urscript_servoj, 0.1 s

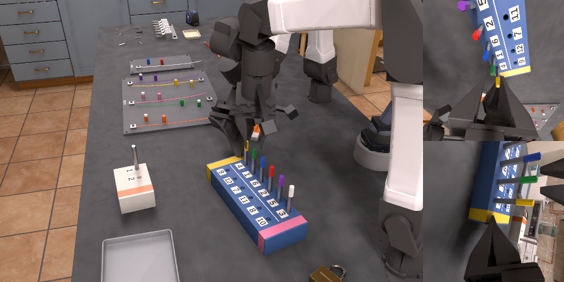R joints 37 10 140 -25 67 75, 321 30 48, 37 76 -54, 23 48 84, 0. L joints 44 10 94 70 83 -51, 298 92 115, 0 -16 -99, 100 -9 1, 26. Camera 377 737 555, 1 -83 -56, -100 1 -2
servoj([0.6514, 0.1741, 2.4488, -0.4336, 1.1766, 1.3030]) # right
rq_move(255) # right
servoj([0.7615, 0.1712, 1.6461, 1.2173, 1.4525, -0.8934]) # left
rq_move(166) # left

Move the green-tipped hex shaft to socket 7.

servoj([0.7615, 0.1741, 1.6870, 1.1787, 1.4494, -0.8910]) # left
rq_move(189) # left
